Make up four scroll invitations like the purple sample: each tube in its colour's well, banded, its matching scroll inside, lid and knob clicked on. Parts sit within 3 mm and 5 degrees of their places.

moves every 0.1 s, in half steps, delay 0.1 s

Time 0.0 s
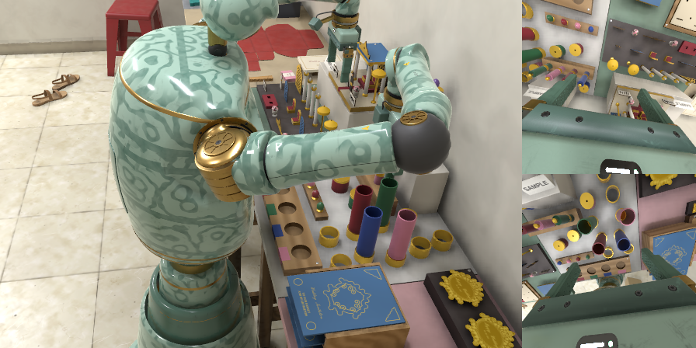C538 R578666484499600500516500401110e565606414 L560659575499600500483500598110e508623622

hold
B498499496
B492496486
R499498498 L499498498 B484492472
L495496495 B475487458
B468484446
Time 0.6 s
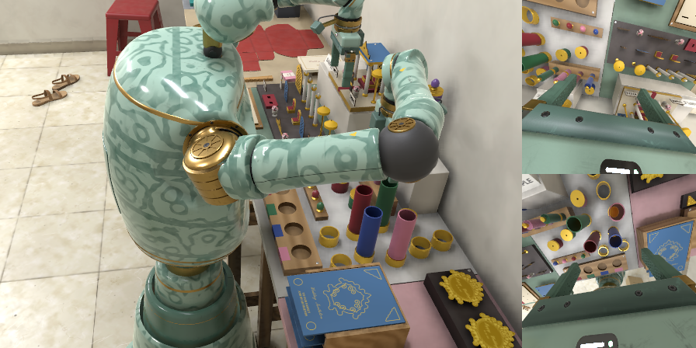C538 R574666475499600500511500401110e558606407 L561660567499600499488501599110e511623618

B463482436
B459481428
B455480424
B455479424
B456479425
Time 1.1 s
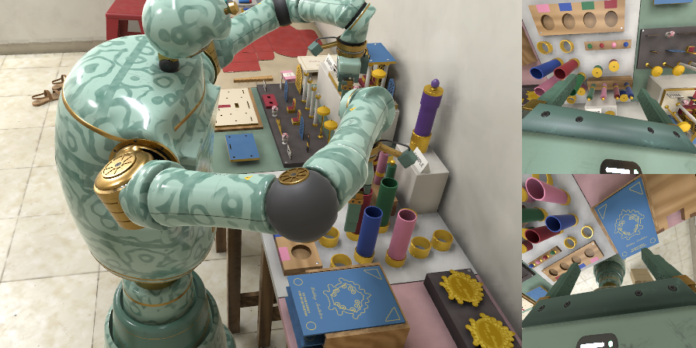C538 R547666437499600500486500401110e518606377 L557660529499600500513500599110e521623593

B460481431
B464483438
B470486449
B478489462
B486493476
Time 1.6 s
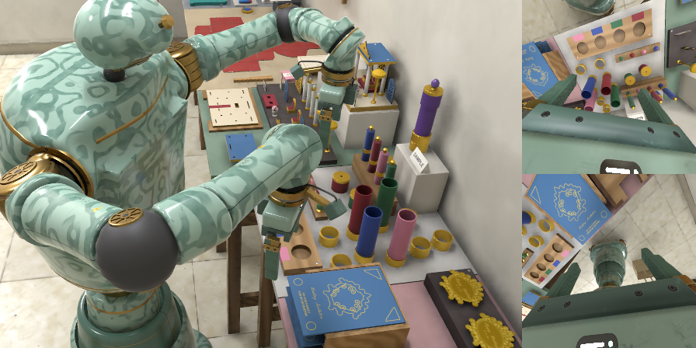C538 R515665410500600500464500407110e471606356 L545659497499600500535500594110e525623565

hold
B499499497
B499499498
B498499497
B497498496
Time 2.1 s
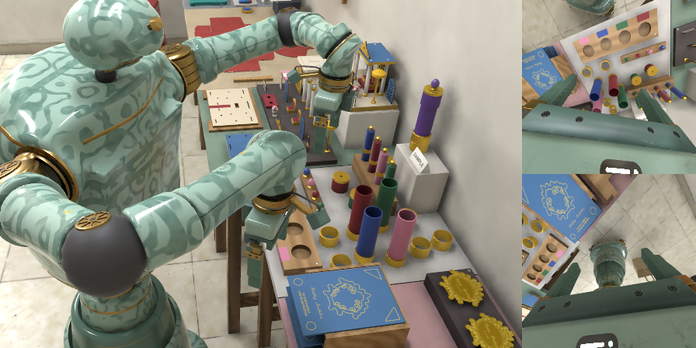C538 R511666406499600500461500408110e462606354 L544660493499600500538500593110e525623560

B497498494
B496498492
B495498491
B494497490
B493496488
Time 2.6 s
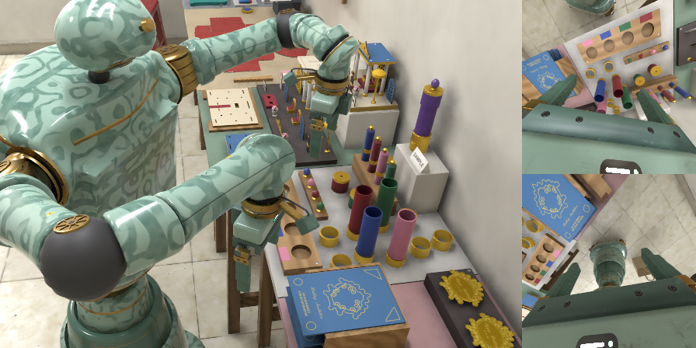C538 R506666404499600500459500409110e456606353 L542660490499600500540500592110e525623557

B493496487
B492496486
B492495486
B491495485
B491495484
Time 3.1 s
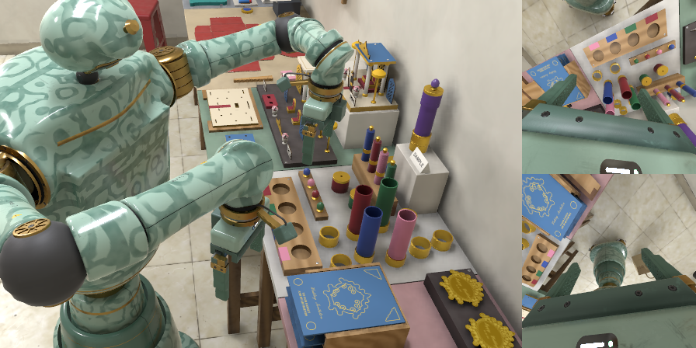C538 R498666399499600500455500411110e446606350 L538660483499600500545500590110e524623552

B490495483
B490495483
B490495483
B490495483
B490495483
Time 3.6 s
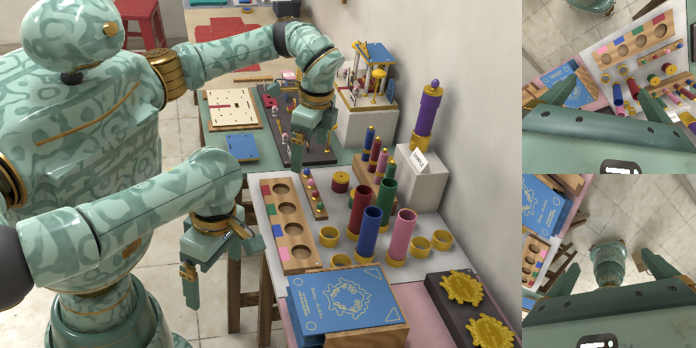C538 R488666394499600500449500414110e433606349 L533659475499600500550500587110e523623545

B491495483
B491495483
B491495483
B491495484
B491495485
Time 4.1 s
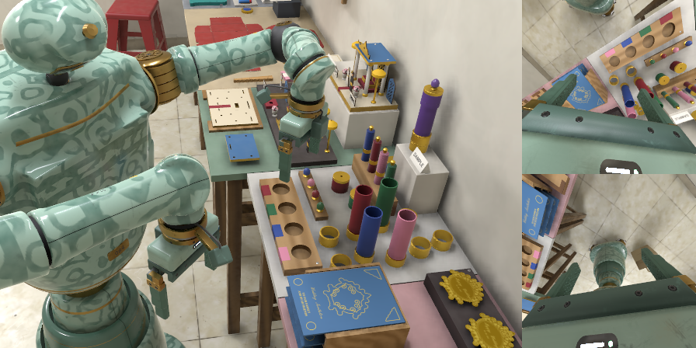C538 R477666389499600500444500417110e420606347 L527660468499600500555500583110e522623538

B491496486
B492496486
B493496487
B494496489
B494497490
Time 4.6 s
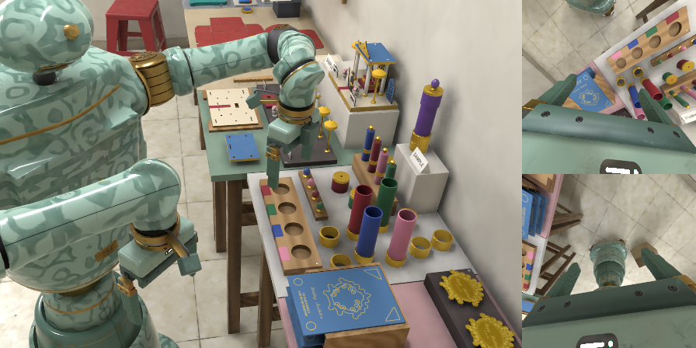C538 R469666386499600500440500420110e409606347 L522659462499600500559500580110e520623532

B495497491
B496498492
B496498494
B497499495
B498499497
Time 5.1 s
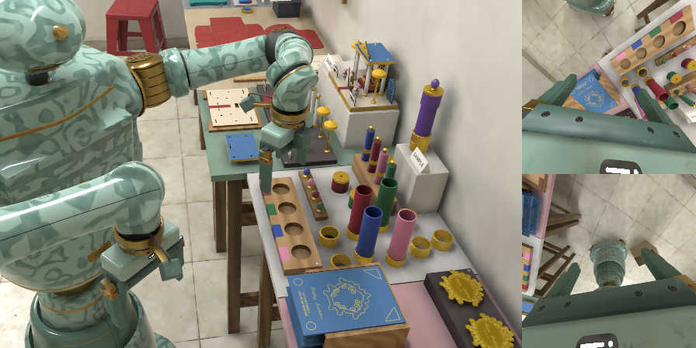C538 R463666384499600500438500422110e402606347 L519660459499600500562500579110e519623528

hold
hold
hold
hold
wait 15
L501500502500504500500
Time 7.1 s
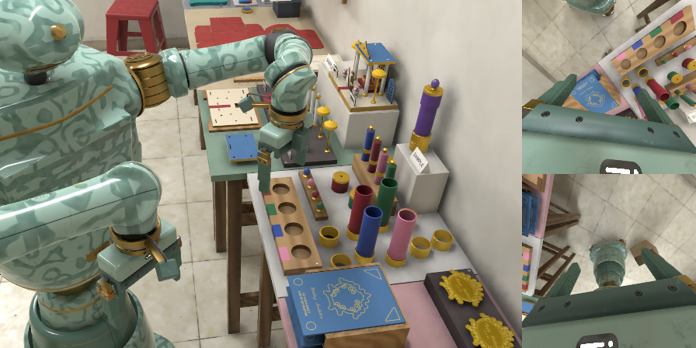C538 R463666384499600500437500422110e401606347 L519660458499600500562500578110e519623528

L504500507501512498500
L510500511501518496500e497496512
L512500516501526496500e494492513
L516498519502534494500e494498521
L519500524502542492500e493500525
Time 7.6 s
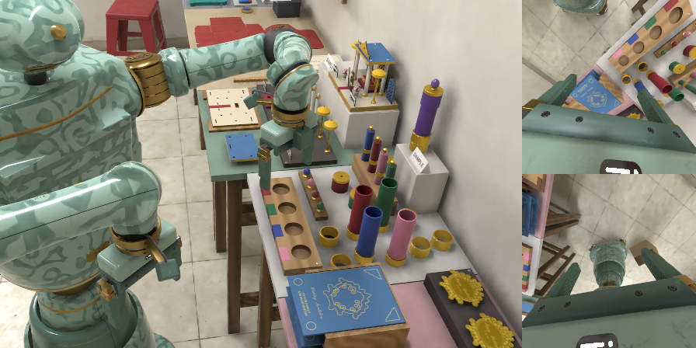C538 R463665384499600500437500422110e401606347 L521660461502600501574498568110e519622530

L523502529502548492500e491500527
L525500531504552493500e492498529
L526500536506558491500e485500531
L525502538509564490500e485500533
L527502538508566492500e484500535
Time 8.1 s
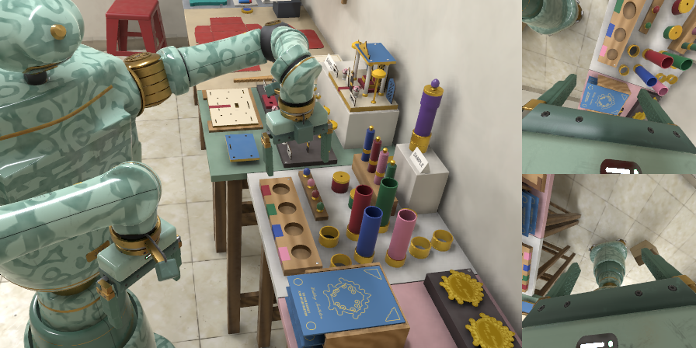C538 R463666384499600500437500422110e401606347 L527660469509600501596491526110e516622537

L527504540510568492500e484504535
L526504544513570491500e482506537
L521504545515572491500e481502534
L522504543516572494500e483506533
L520504541516570494500e481508532
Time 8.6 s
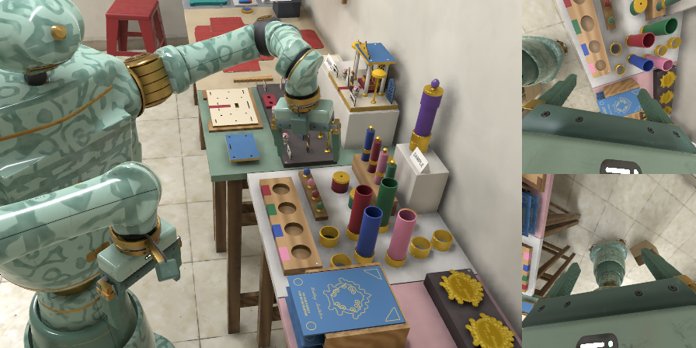C538 R463666384499600500437500422110e401607347 L534661480517598503591485462110e512623546

L516508540516568496500e481510532
L514508539516564496500e482512528
L514506535516560496500e483512526
L510506532515556498500e483510524
L509506529513550497500e483506518
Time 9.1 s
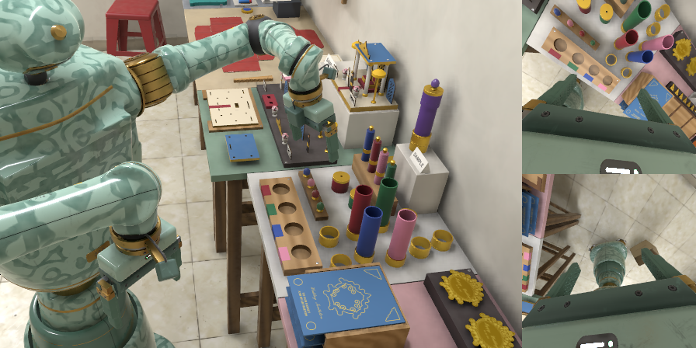C538 R463666384499600501437500422110e401606347 L538664490523597504554491416110e507626554

L506506524511542497500
L505504520511536499500
L504504516508528500500
L503502511506520500500
L500500506504512499500
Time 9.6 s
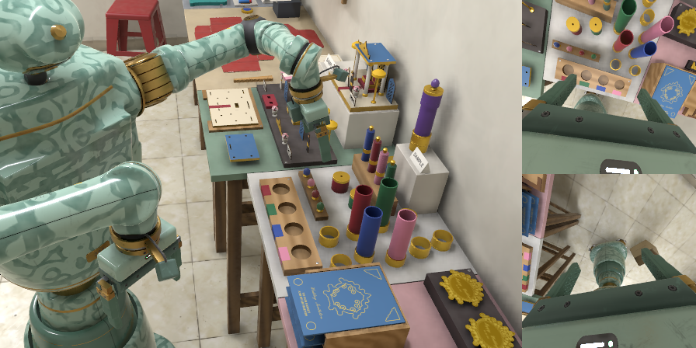C538 R463666384499600500437500422110e401606347 L540665495525597505523499403110e504628559

L499500504
hold
hold
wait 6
L508476502500500500491
L518458503500498500479
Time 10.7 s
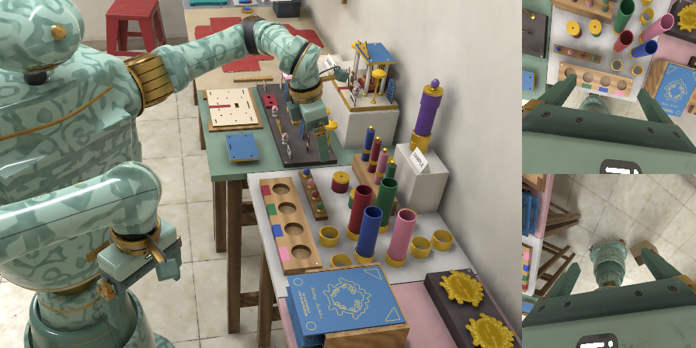C538 R463666384499600500437500422110e401606347 L540665496525597505519500402110e503628559

L536458503500496500500
L552474506500496500483
L568504510500494500500
L576534510500494500484
L582558511499492498500
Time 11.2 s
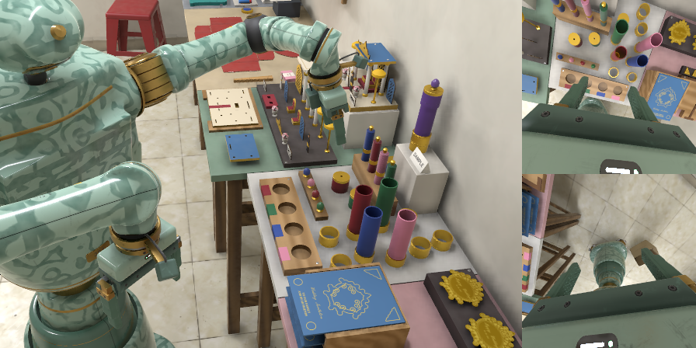C538 R463666384500600500437500422110e401606347 L551659497524597506523500403072e506626555

L584568512499492498500e515506481
L586572512499492498500e519504476
L588572511501494498500
L588574511501494496500
L584572510499492496500
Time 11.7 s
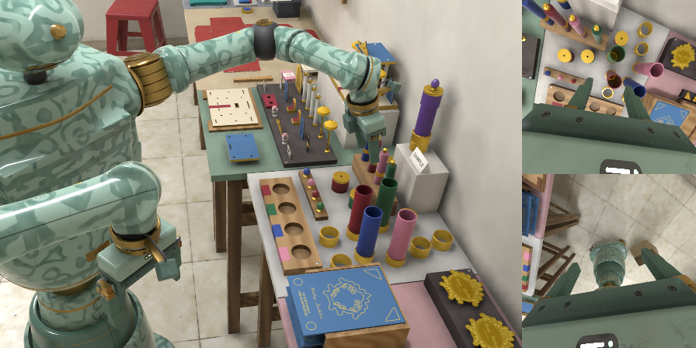C538 R463666384499600500437500422110e401606347 L573676500523597508529500404056e511627548

L566562509
L544550507499496498500
L522534504
L508520502
hold
